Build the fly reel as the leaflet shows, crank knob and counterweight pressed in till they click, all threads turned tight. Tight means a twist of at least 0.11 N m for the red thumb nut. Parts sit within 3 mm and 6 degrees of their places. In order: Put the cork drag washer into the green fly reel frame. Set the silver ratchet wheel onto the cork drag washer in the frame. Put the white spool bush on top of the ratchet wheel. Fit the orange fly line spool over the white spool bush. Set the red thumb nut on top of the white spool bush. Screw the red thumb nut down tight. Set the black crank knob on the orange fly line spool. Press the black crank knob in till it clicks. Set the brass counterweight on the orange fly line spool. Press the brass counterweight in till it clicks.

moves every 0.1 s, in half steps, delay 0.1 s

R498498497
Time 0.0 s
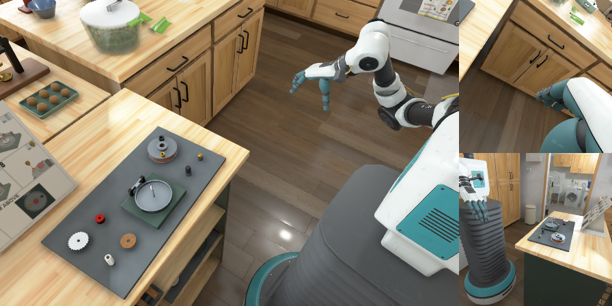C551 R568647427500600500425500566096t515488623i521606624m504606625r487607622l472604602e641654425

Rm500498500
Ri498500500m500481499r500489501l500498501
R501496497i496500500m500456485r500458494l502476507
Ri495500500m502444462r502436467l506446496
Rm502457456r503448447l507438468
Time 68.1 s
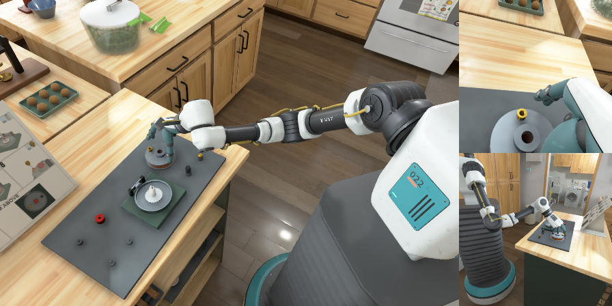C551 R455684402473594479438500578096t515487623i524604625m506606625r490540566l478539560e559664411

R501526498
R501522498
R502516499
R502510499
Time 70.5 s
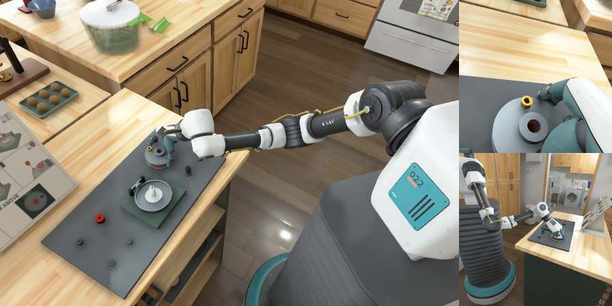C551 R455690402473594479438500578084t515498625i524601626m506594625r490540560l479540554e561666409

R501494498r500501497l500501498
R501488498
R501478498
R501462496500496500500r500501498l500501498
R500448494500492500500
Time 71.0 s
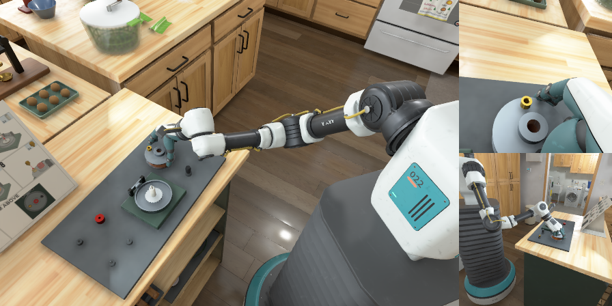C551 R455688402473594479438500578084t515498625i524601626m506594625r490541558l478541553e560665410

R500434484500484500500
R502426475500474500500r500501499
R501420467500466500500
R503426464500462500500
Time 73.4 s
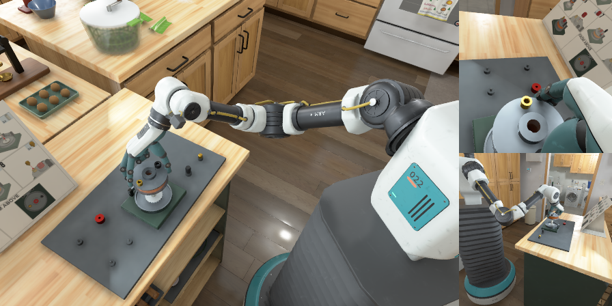C551 R456666364515594469410500457084t515498625i524601626m506594625r490542556l478541551e541655407

R502496493500494500500
hold
hold
hold
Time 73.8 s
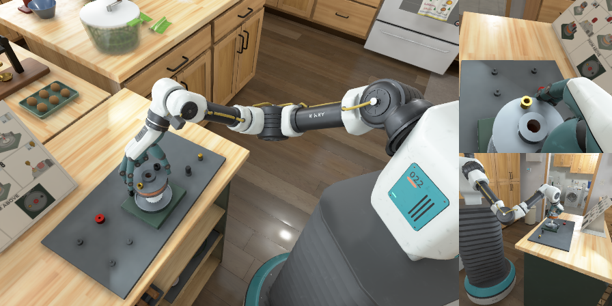C551 R456666363516594469411500454084t515498625i524601626m506594625r490542556l478541551e540655406

R502498499
R502500499
R501504498
R503504497
R503506497498500501500
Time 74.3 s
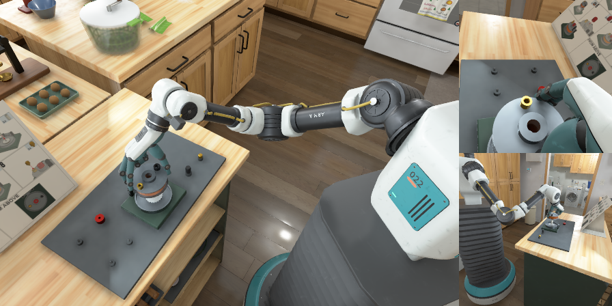C551 R456667363516594469411500454084t515498625i524601626m506594625r490542556l478541551e541655405

R502504499
R502506499
R502506499
R504508499
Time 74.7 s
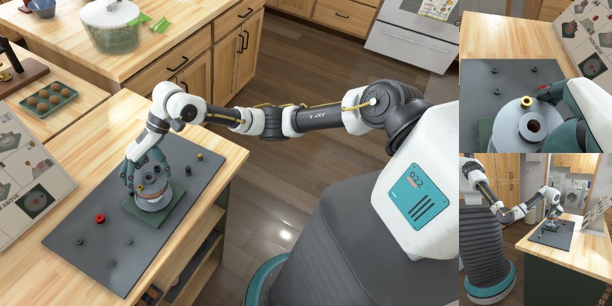C551 R456669363516594469411500454084t515498625i524601626m506594625r490542556l478541551e541656406

R504508499
R504508499
R501506498
R501506498
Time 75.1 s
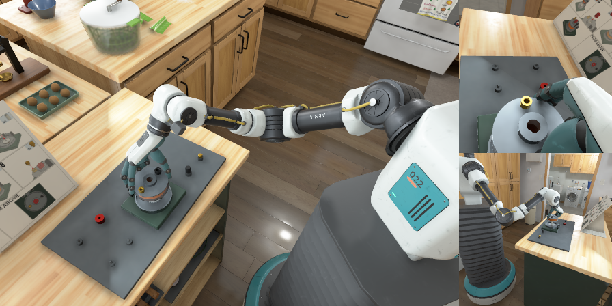C551 R456672363516594469411500454084t515498625i524601626m506594625r490542556l478541551e542657405

R501506498
R502508499
R504508499
R504508499
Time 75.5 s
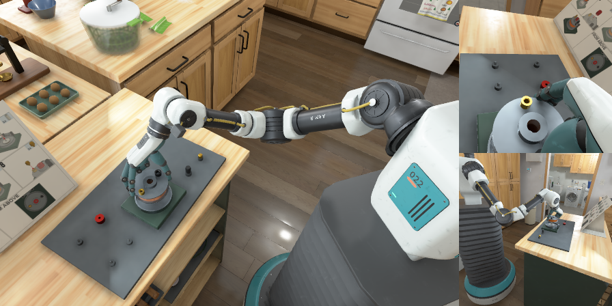C551 R456674363516594469411500454084t515498625i524601626m506594625r490542556l478541551e543657405

R503506497
R501508498
R502508499
R502508499
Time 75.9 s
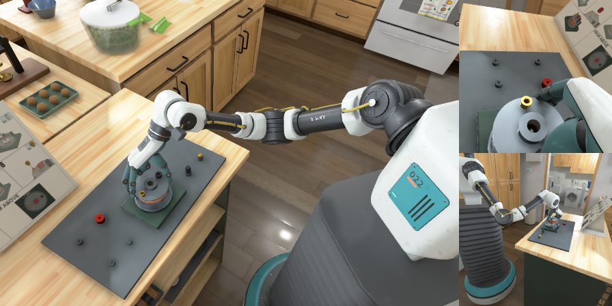C551 R456676363516594469411500454084t515498625i524601626m506594625r490542556l478541551e544658405

R502506499
R504506499
R504508499
R501508498
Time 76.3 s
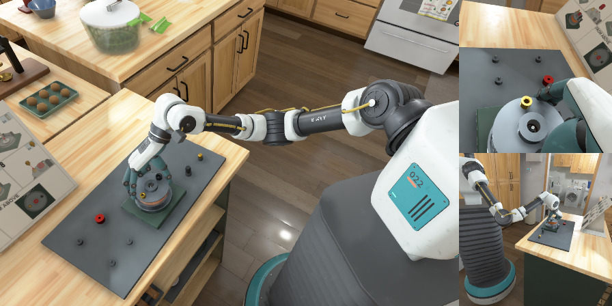C551 R456679363516594469411500454084t515498625i524601626m506594625r490542556l478541551e544659404

R501508498
R501506498
R504506499
R504504499
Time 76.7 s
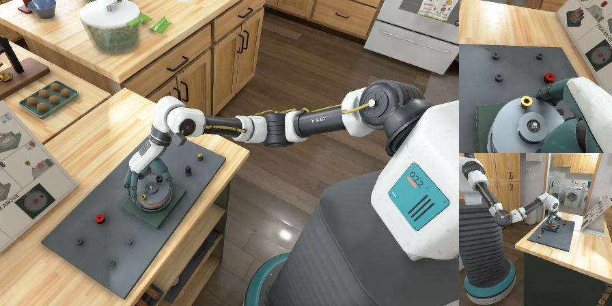C551 R456681363516594469411499454084t515498625i524601626m506594625r490542556l478541551e545660404

hold
R502498499
hold
hold
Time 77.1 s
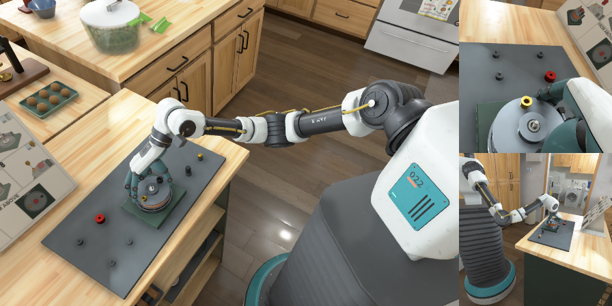C551 R456682363516594469411500454084t515498625i524601626m506593625r490542556l478541551e545660404

hold
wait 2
R504494499
hold
hold
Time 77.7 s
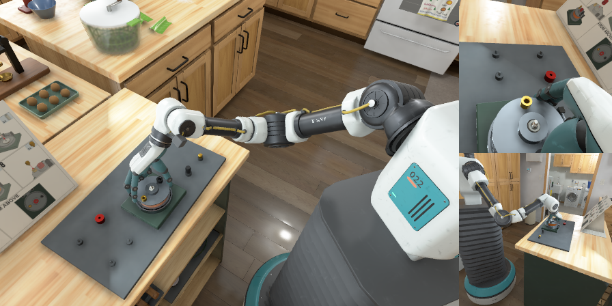C551 R456682363516594469411500454084t515498625i524601626m506594625r490542556l478541551e545660404

hold
Rt500510501i500495501m500494500
Rt500499500i500499500m500499500
Rt500498500i500502500m500502500
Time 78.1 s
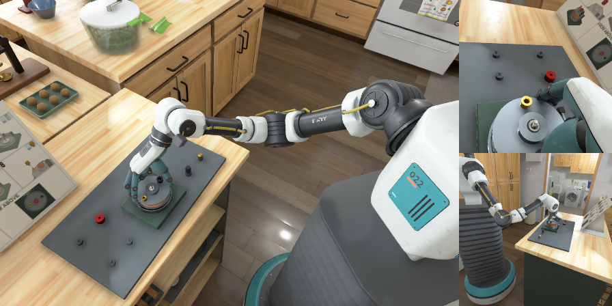C551 R456682363516594469411500454085t515498624i524601625m506594625r490542556l478541551e545660404

Rt500497500i500504499m500504500
Rt500493499i500504499m500513500r500499502l500499501
Rt501492498m500514499r500498506l501497503
Rt501494499m500508500r500500505l501498505
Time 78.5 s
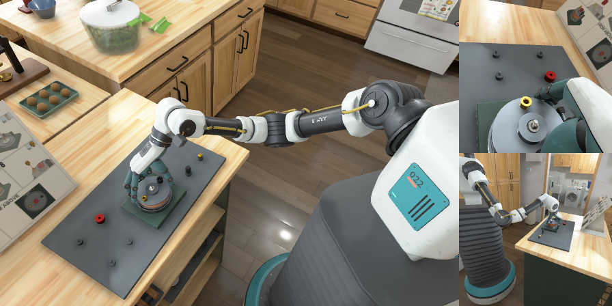C551 R456682363516594469411500454096t515491624i524605624m506602626r490541557l478541551e545660404

Rr500499503
Rr500500502l500500502
Rr500500502l500501503
Rr500500502
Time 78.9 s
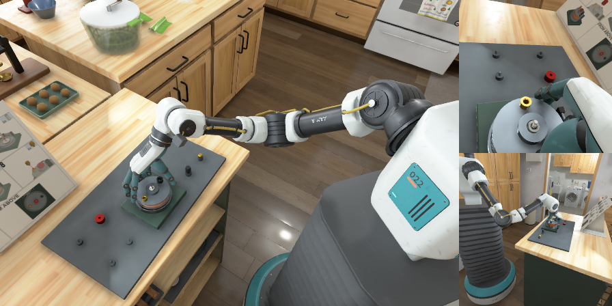C551 R456682363516594469411500454096t516487623i524606624m506607625r490541562l479539556e545660404

Rr500500502l500500503
Rr500500502
Rr500500502
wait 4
R503490497
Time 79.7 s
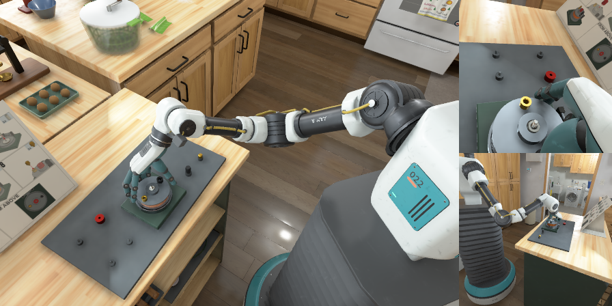C551 R456682363516594469411500454096t516487623i524606624m506607625r490541565l478539559e545660404

R503476497
R501462498
R502454499
R502452499
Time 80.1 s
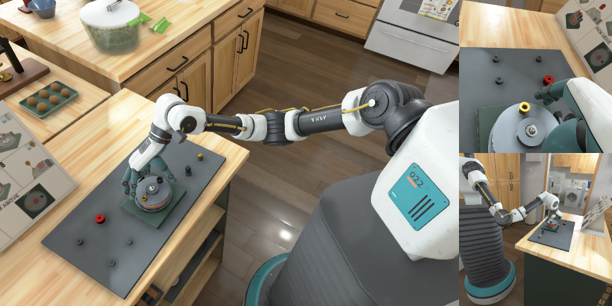C551 R456676363516594469411499454096t516487623i524606624m506607625r490541565l478539559e544658405

R502456499
R501466498
hold
hold
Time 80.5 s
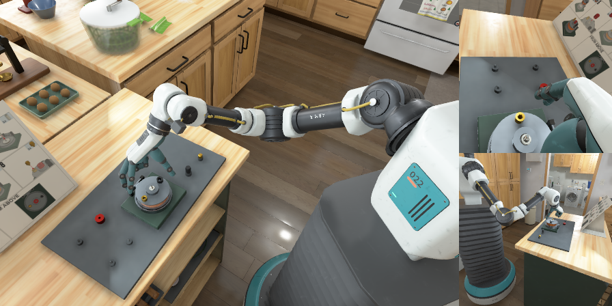C551 R456670363516594469411500454096t516487623i524606624m506607625r490541565l478539559e542656406

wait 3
Rm500499500
Ri498500500m500486500
Ri495500500m499456488
Ri492500499m500442464
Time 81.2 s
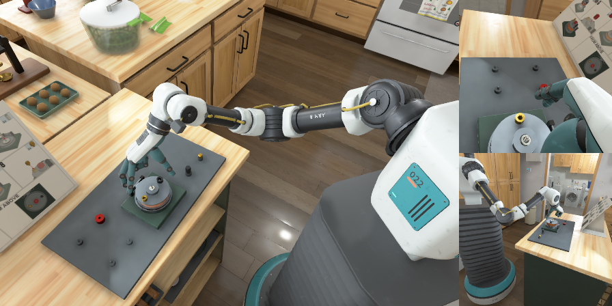C551 R456670363516594469411500454095t516487623i522606624m506589624r490541565l478539559e542656406

Rm500456455
Rm501479465
Ri499500500
Rm501498493
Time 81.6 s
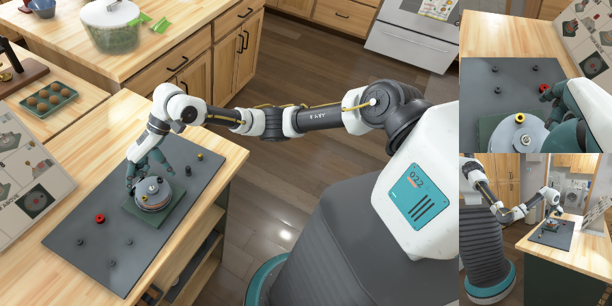C551 R456670363516594469411500454072t516487623i516606623m506544579r490541565l478539559e542656406

Rm501500495
hold
Rm500500498
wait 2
R497478495502504499500t499511502i499490502
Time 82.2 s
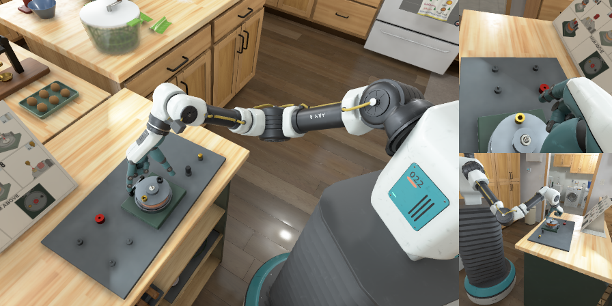C551 R456670363516594469411500454072t516487623i516605624m506544574r490541565l478539559e542656406

R485466490504508501500t499517502i499482502
R470474481509514504500
R455498473514520507500t500510500i500489500
R443512466516524506500t500509500i500490500
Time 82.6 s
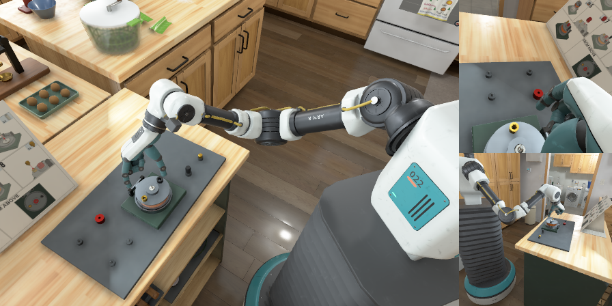C551 R451666361512595471408500461048t515503625i515588626m506544574r490541565l478539559e536658395

R438518463518526506500t500510500i500490500
R438522463520528507500t500510500i500489500
R441528464520528507500t500509500i500495500
R446532469520524505500t500499499
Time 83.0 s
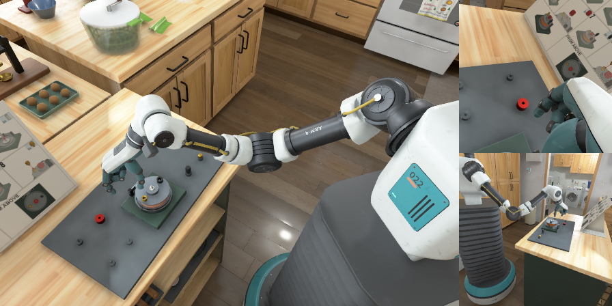C551 R438671354504598482402500478031t515514625i515577626m506544574r490541565l478539559e530658373

R453534473518522504500t500505499i501491499m500500499r500500499l501500499
R456532475515520502500t500500499i500497500m499500500r500500501l501500500
R460530475513518503500t501509499i501491498m500500499r500500499l500500499
R468524480511514503500t500502500i500503500m500500501r500500501l500500501
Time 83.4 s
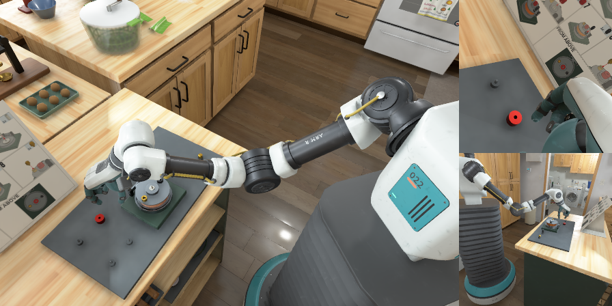C551 R427678349501600492400501493025t515518624i515571625m506544574r491540565l479539559e526654360

R473522482511512501500
R477516485509510502500
R482510488506508500500
R492504494504506501500
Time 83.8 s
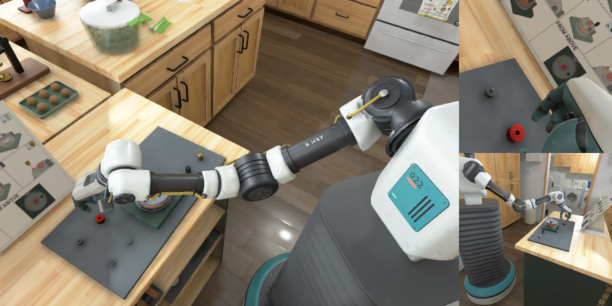C551 R421683346500600499400500501024t515520624i515573625m506544574r491540566l479539560e523649354

hold
hold
hold
R502508499
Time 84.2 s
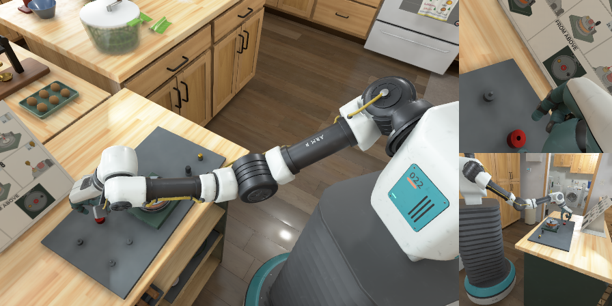C551 R421683346500600500400500503024t515520624i515574625m506544574r491540566l479539560e523649353

R502520499t500505500i500495500m500500499r500500499l500500499
R502524499t500500501i499500500m500500499r499500500l500500499
R502522499t500504500i500496500
R502518499t500499500i500501500m500500501l500500501
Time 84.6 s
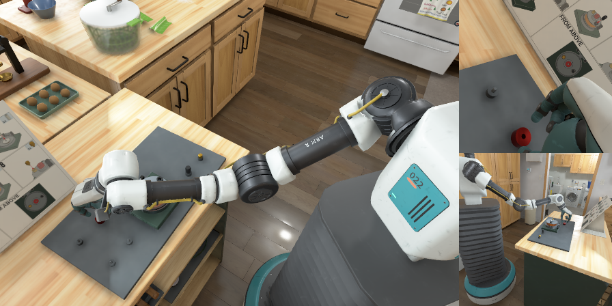C551 R420688346500600500400500503021t515522625i515572625m506544574r490540566l479539559e524650353

R504516499
R503510497t500499500
R503508497
hold
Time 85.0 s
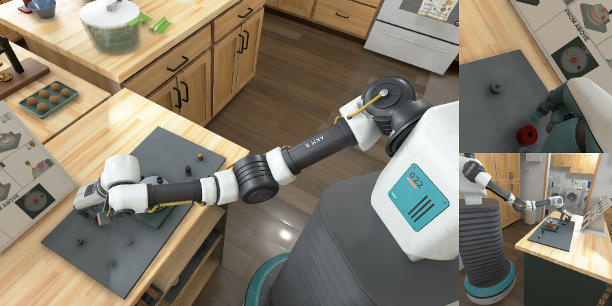C551 R420691346500600500400500503021t515522624i515572625m506543574r490540566l478539560e524650353

hold
R502496499
Rt500505500i500495500
hold
Rt500505500
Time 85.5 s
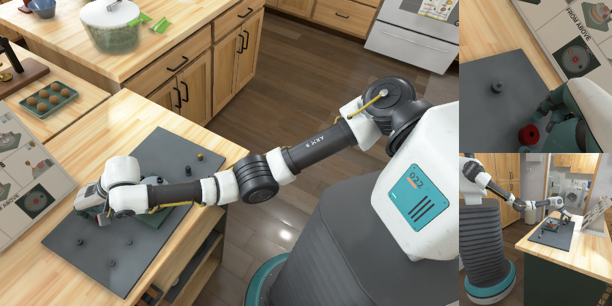C551 R420692346500600500400500503016t515525624i515569625m506543574r490540566l478539560e524650353

Rt500504500i500495500
Rt500504500i500495500
Rt500504500i500495500
Rt499500500i500499500
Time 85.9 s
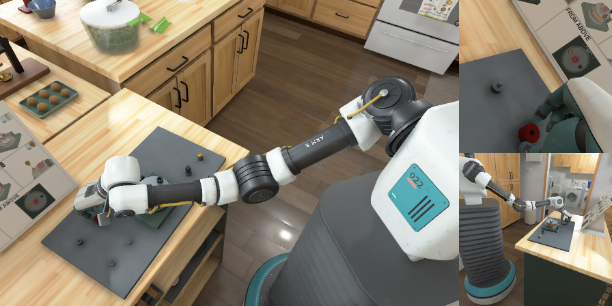C551 R420692346500600500400500503011t515528625i515565626m506543574r490540566l478539560e524650353

Rt500504499i500495499m500500499l501500499
Rt501508497i501491497m500500497r500500497l501500497
Rt501512497i501489497
Rm500500497
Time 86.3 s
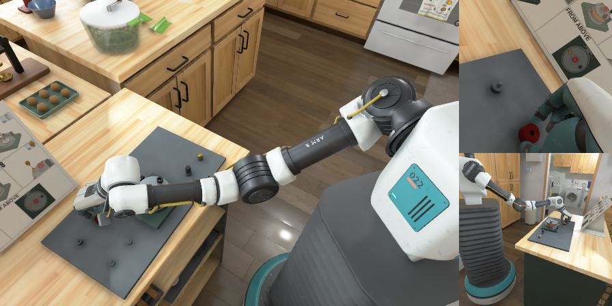C551 R420692346500600500400500503009t515529624i515563625m506544572r490540564l479539558e524650353

Rt501512497i501489497m500500497r500500497l501500497
Ri502489497m500500497
Rm500500497r500500497
Rm500500497r500501497l500500498
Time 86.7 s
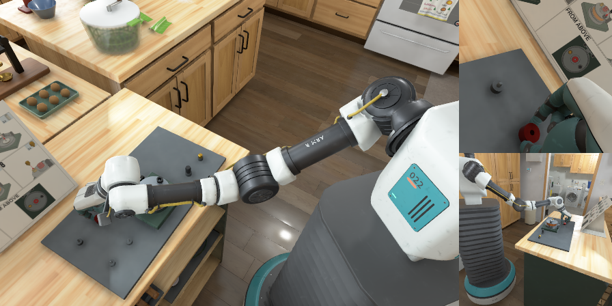C551 R420692346500600500400500503009t515530624i515563625m506544569r490540561l479539555e524650353

hold
R504488499m500500497r500501497l500501498
R504480499
R509464502m500500497r500501498l500501498
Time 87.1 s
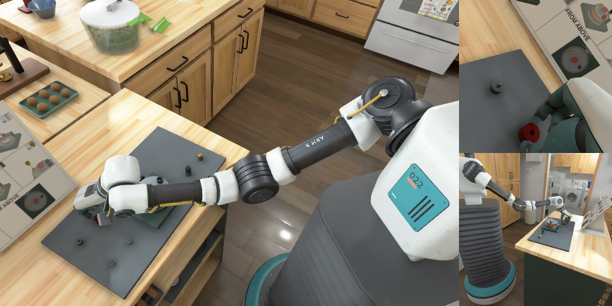C551 R421691346500600500400500503009t515530624i516563625m507544565r490541558l479540553e524650353

R516452506500502500500
R537444515500506500500
R556442522500508500500t502511497m500501499r500501499l500501499
R568442529500508500500
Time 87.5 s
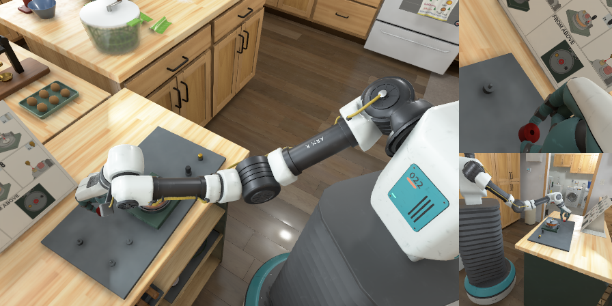C551 R427681349500600500400500506009t515530624i516564625m507544564r490542557l478541551e528655355

R573442534500510500500
R575452534500510500500
R572462530499510498500
R565472528499510498500
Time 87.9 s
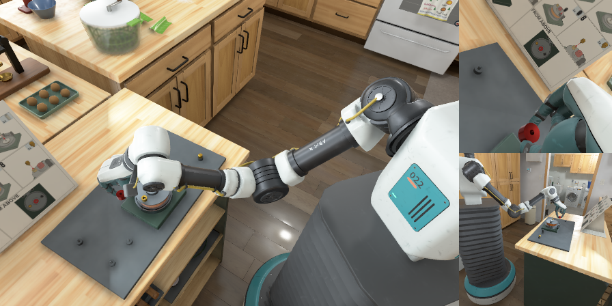C551 R441671356499600500401499513009t515530624i516564625m507545563r490542556l478541551e535663361

R561474525501508498500
R554480523502506499500
R546482519500506500500
R537486515499506498500
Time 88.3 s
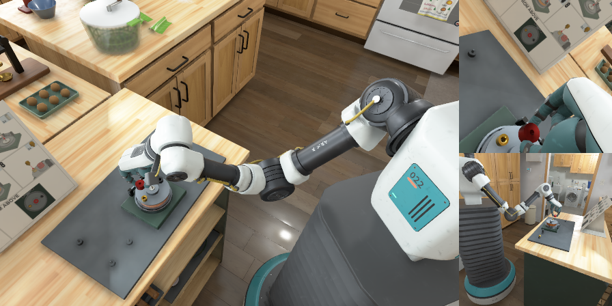C551 R452668361499600500402499518009t515530624i516564625m507545563r490542556l478541551e540667365

R530488511499504498500
R518492506
hold
hold
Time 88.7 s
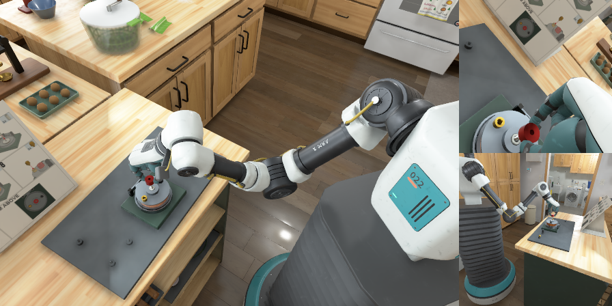C551 R456666362500600500402500520009t515530624i516564625m507545563r490542556l478541551e541668367

hold
R502498499
R502502499
R502504499
R502504499
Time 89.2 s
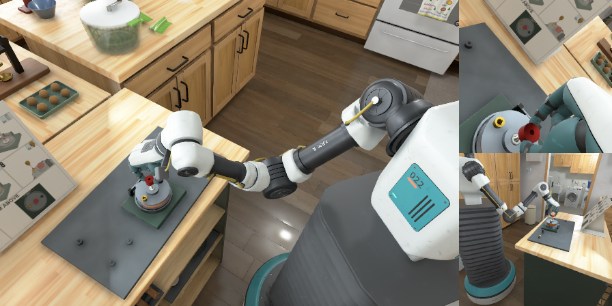C551 R456667363500600500402500520009t515530624i516564625m507545563r490542556l478541551e541668367

R504504499
R504504499
R501504498
R501504498
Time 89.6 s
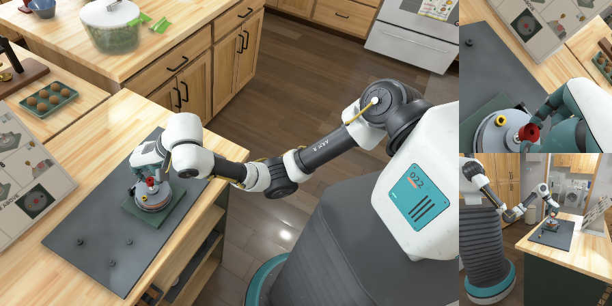C551 R456669363500600500402500520009t515530624i516564625m507545563r490542556l478541551e542669367

R502504499
R504504499
R502504499
R502504499
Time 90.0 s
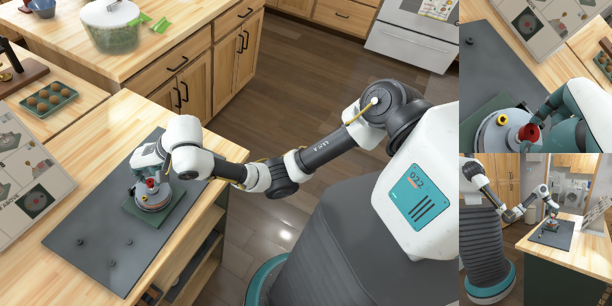C551 R456671363500600500402500520009t515530624i516564625m507545563r490542556l478541551e543669367

R502504499
R504504499
R503504497
R501504498
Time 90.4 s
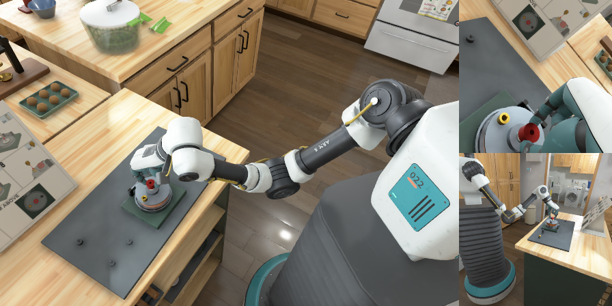C551 R456672363500600500402500520009t515530624i516564625m507545563r490542556l478541551e544670368

R501506498
R504506499
R504504499
hold
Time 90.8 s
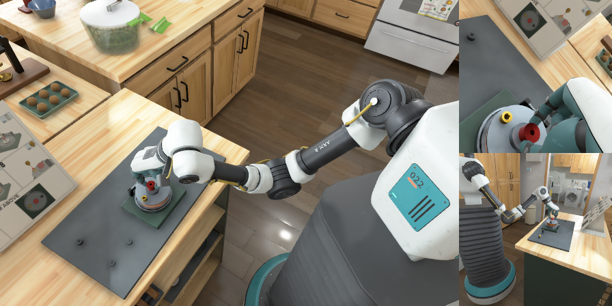C551 R456674363500600500402500520009t515530624i516564625m507545563r490542556l478541551e545670368

hold
Rt501506498i501494498m500500501r500500501l500500501
Rt500496500i500504500m500500502r500499502l500499502
Rt498495500i501505500m500500503r500499503
Rt493497500i506503500m500500503l501499502
Rt488502500i512498500r500500502
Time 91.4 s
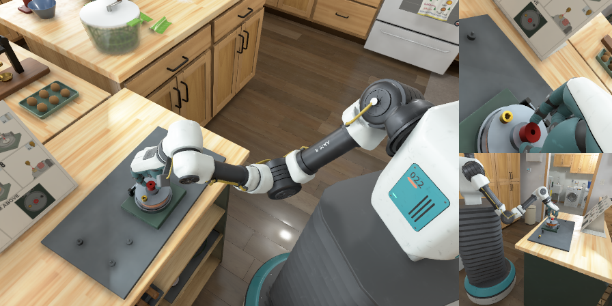C551 R456674363500600500402500520015t513526624i517568625m507545566r490541559l478540553e545670368

Rt486506500i514494500m500500502l501500502
Rt490508500i509492500r500500502
Rt499509500i502491499m500500502
Rt507512499i495489497
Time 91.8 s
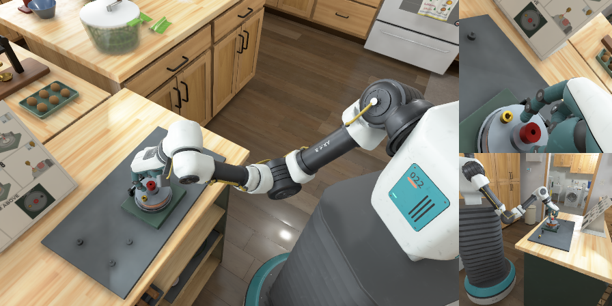C551 R456674363500600500402500520004t500533624i531560625m507545568r490541561l479540555e545670368

Rt510513498i493487496
Rt510507499i494491497r500500501
Rt510506499l500500501
Rt511506499i494492497m500500501
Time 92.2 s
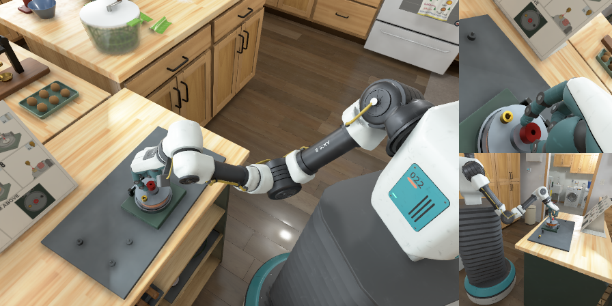C551 R456674363500600500402500520001t504535624i527558625m507545569r490541562l479540555e545670368

Rt511507498
Rt512508497i494491496
Rt512510496i494490496
Rt512511496i494490496
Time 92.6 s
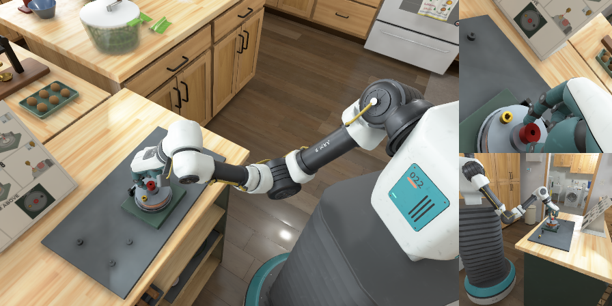C551 R456674363500600500402500520007t509532624i522562626m507545570r490542562l478540556e545670368

Ri495488496
Rt508513496
Rt503499500i498501500
Rt502496500i499504500
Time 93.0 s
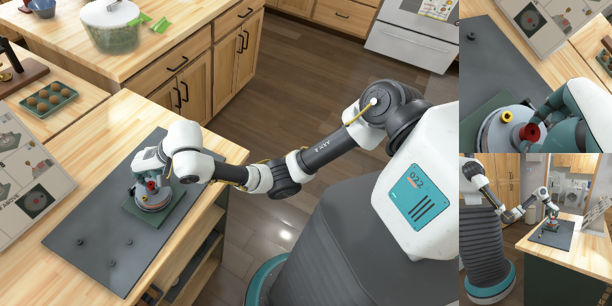C551 R456674363500600500402500520009t516530624i515564626m507545570r490542562l478540556e545670368

Rt500495500i499505500
Rt496497500i504503500
Rt489500500i510500500
Rt485505500i514495500
